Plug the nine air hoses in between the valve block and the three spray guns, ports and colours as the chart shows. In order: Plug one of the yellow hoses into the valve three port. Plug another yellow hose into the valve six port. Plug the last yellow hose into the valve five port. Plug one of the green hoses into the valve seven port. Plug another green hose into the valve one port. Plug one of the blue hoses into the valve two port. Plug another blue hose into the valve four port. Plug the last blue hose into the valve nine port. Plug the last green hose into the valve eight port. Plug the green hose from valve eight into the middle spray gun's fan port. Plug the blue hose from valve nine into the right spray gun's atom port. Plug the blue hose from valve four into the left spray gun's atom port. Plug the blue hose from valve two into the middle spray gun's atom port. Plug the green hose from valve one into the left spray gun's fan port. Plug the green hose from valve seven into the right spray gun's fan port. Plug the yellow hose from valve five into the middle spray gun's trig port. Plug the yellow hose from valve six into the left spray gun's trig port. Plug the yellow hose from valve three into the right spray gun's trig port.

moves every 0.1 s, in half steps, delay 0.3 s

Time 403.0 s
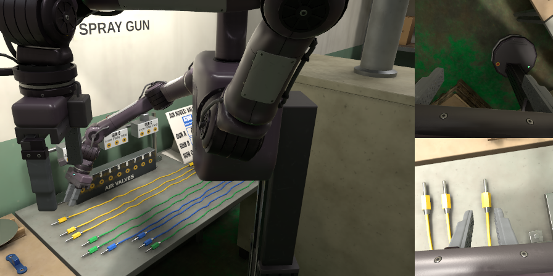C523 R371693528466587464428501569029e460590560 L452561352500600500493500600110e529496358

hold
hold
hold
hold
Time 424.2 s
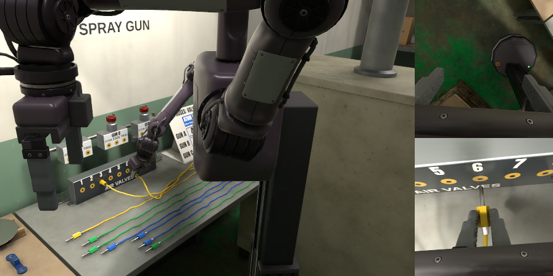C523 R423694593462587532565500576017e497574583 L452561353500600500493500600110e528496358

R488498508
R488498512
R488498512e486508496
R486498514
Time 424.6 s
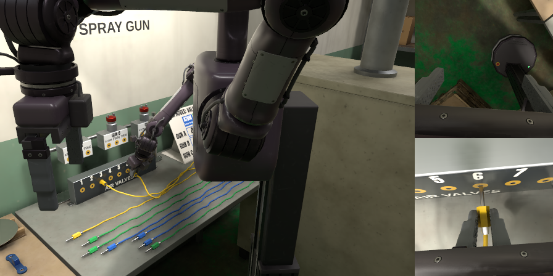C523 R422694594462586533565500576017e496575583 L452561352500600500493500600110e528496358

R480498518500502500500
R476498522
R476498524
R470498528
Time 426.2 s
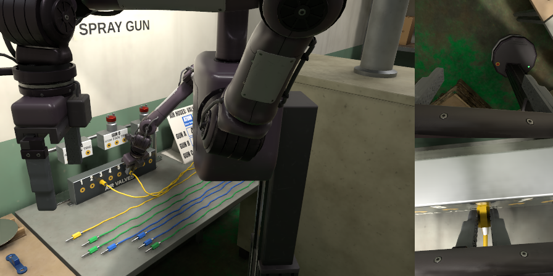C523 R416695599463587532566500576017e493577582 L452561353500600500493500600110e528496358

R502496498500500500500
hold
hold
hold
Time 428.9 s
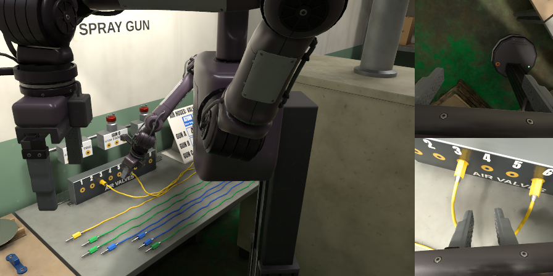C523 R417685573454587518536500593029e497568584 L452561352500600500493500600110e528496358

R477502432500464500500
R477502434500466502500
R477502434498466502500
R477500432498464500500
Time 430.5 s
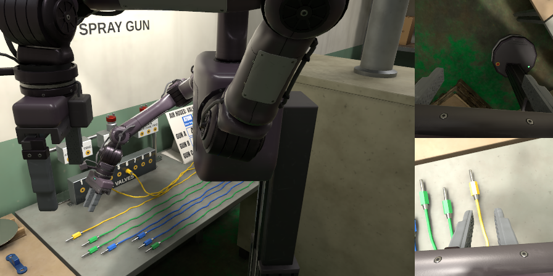C523 R395688514464587466431500572029e477591571 L452561352500600500493500600110e529496358

R496520494
hold
R502500500
hold
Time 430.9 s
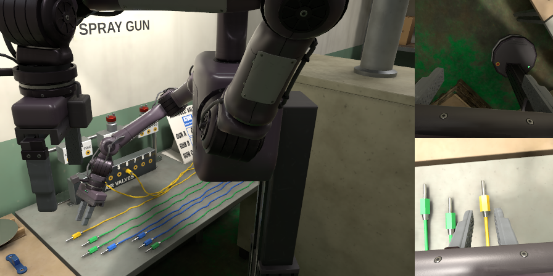C523 R391697505468587462424500565029e471598563 L452561352500600500493500600110e529496358

hold
R502498500500498500500
R502500502
R500500502500498500500
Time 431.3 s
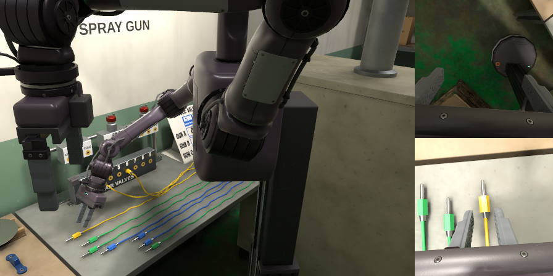C523 R391698505467587462424500565029e471598562 L452561352500600500493500600110e529496358

hold
hold
R502498502
hold
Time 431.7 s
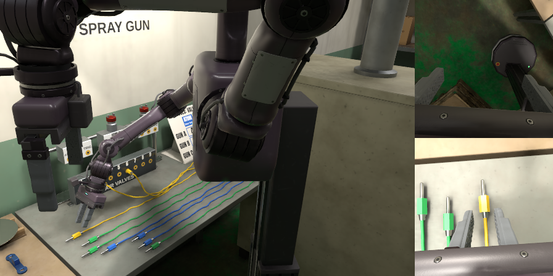C523 R391698506468587461423500564029e470598562 L452561352500600500493500600110e529496358

hold
R504498502
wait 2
R500500500
R498508494
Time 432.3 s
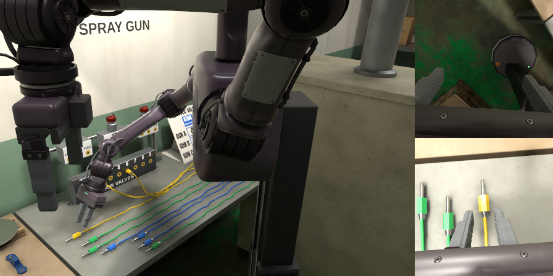C523 R391698506468587461423500564029e471598562 L452561352500600500493500600110e529496358

R494520488
R490530484
R488534482
R490528484
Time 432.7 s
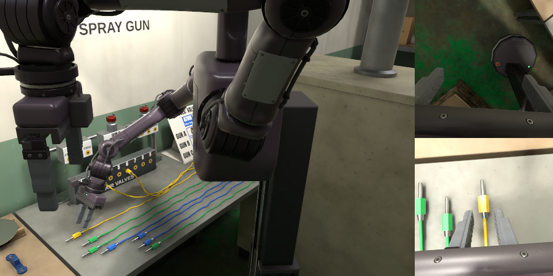C523 R390699505468587461423500564029e470599562 L452561352500600500493500600110e529496358

R494520490
R498510496
hold
hold
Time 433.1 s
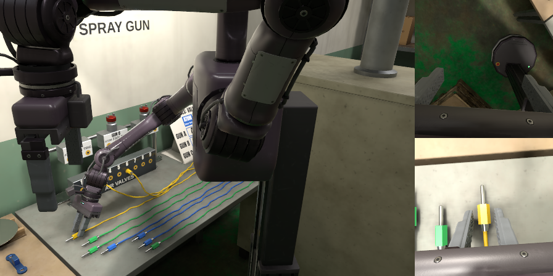C523 R387706502468587461423500564029e467603555 L452561352500600500493500600110e529496358

R502500500500500500472
R502500500
hold
hold
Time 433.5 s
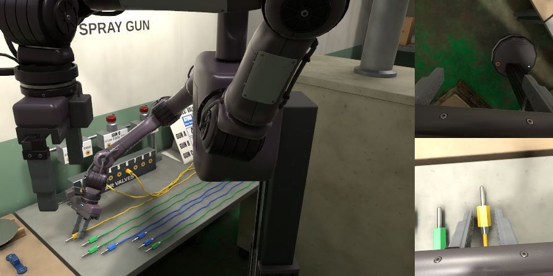C523 R387707501468587462423500564029e466604554 L452561352500600500493500600110e529496358

hold
hold
hold
hold
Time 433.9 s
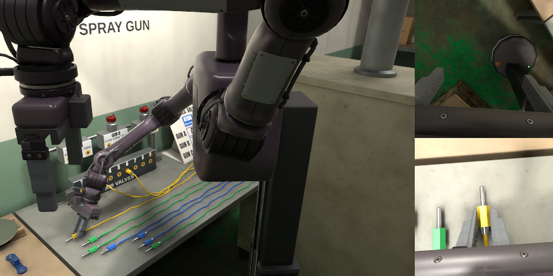C523 R387707501468587462423500564017e466604554 L452561352500600500493500600110e529496358

R502482500
R502464502
R506444508500506500500
R512432514500514500500
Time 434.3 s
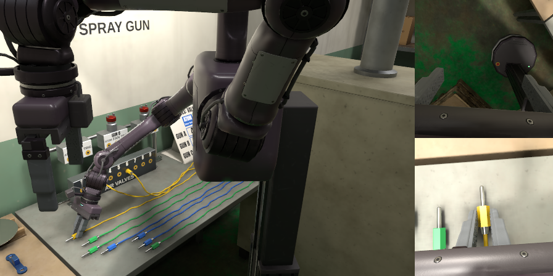C523 R387707501468587462423500564017e466604554 L452561352500600500493500600110e529496358

R518438532500522500500
R524452548500530500500e536468548
R527474556500536500500e538472542
R527488560500536502500
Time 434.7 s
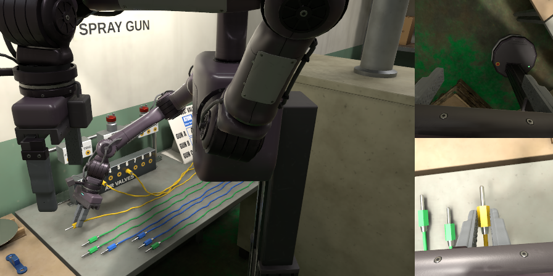C523 R389695504465587464428500569017e470600561 L452561352500600500493500600110e529496358

R527496560500536500500
R527496562500536500500
R527494562500534500500
R529494562500534500500
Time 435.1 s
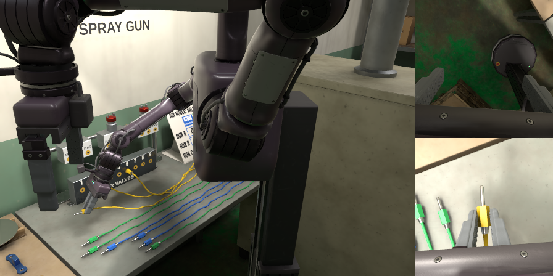C523 R394690516457587475449499586017e479593570 L452561352500600500493500600110e529496358

R529494560500536500500
R529496560500536500500
R531496562500536500500
R531494562500536502500
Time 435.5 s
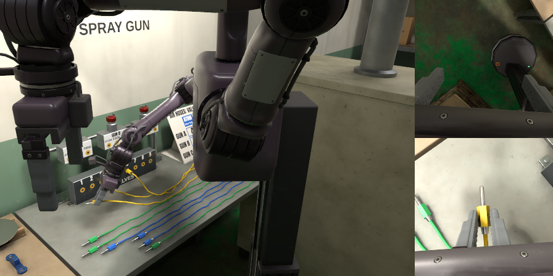C523 R400689530452587487473500596017e486588576 L452561352500600500493500600110e528496358

R529494560500536502500
R529496560500534500500
R531496562502534500500
R533494562502536500500
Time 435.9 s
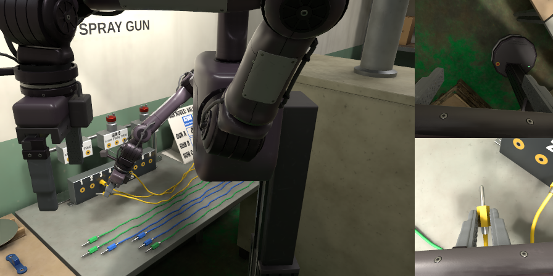C523 R406688543450586500501500600017e491583580 L452561352500600500493500600110e528496358

R531494560500536500500
R531494560500536500500
R531494560500536500500
R533496560500534500500
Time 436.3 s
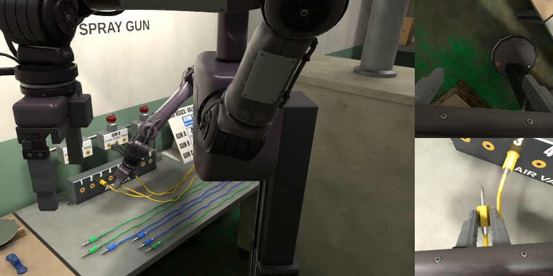C523 R413687557452586514528500596017e495578582 L452561352500600500493500600110e528496358

R529500564500534498500
R521506562500532498500
R503520556502524500500
R484532546502514500500
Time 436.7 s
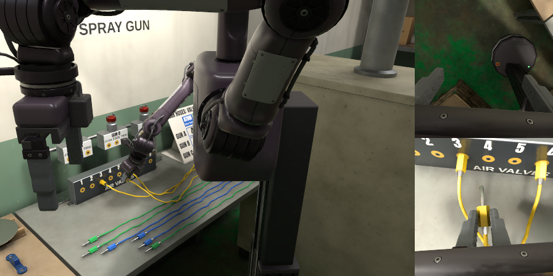C523 R419686570457587526552500585017e496573583 L452561352500600500493500600110e528496358

R478532530500506500500
R482522518
R494510506e490508496
hold
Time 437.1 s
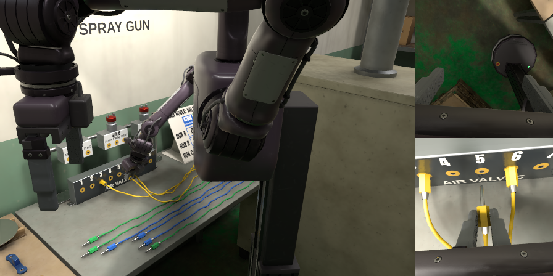C523 R418692582462587533565499576017e496576582 L452561352500600500493500600110e528496358

R502496498
hold
R502498500
hold
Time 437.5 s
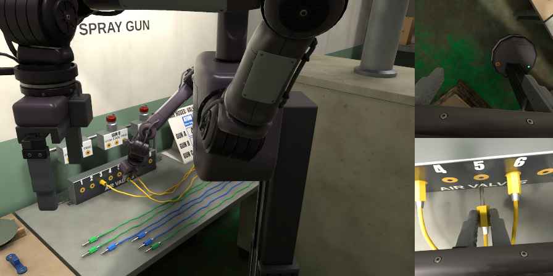C523 R417694583462587533565500576017e494579581 L452561352500600500493500600110e528496358

R500498502
R496498504
R494498506500500502500
R494498506
R494498506
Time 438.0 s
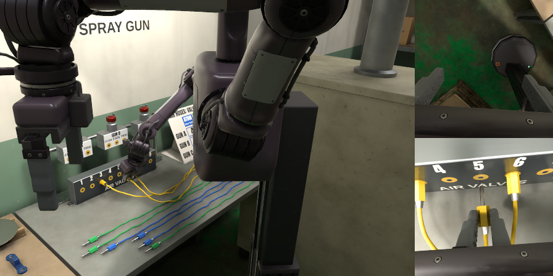C523 R416694584462587533565499576017e494579581 L452561352500600500493500600110e528496358

R492498508
R490498508
R488498508
R486498512
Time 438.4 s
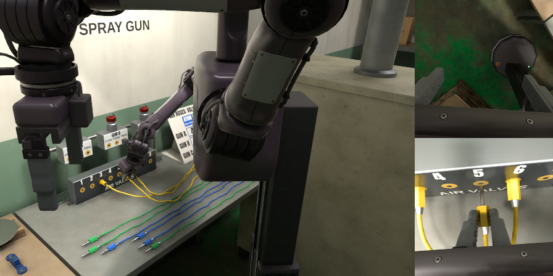C523 R415694585462586533565500576017e494580581 L452561352500600500493500600110e528496358

R486498514
R482498516
R478498520
R478498520
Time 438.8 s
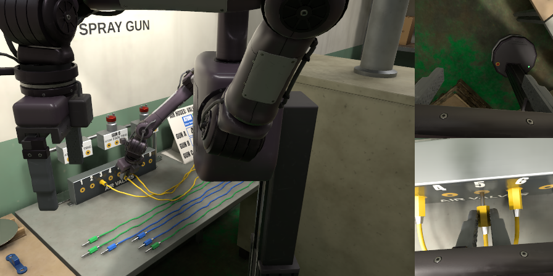C523 R412694587462587533565500576017e493581580 L452561352500600500493500600110e528496358

R472498526
R468498528
R474498524
R478498520
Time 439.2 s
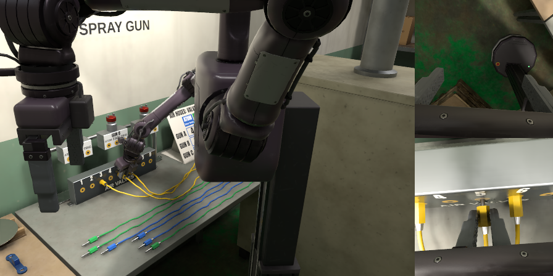C523 R410694589463587532565500576017e492583580 L453561352500600500493500600110e528496358

hold
R482498518
R488498512
R496498506
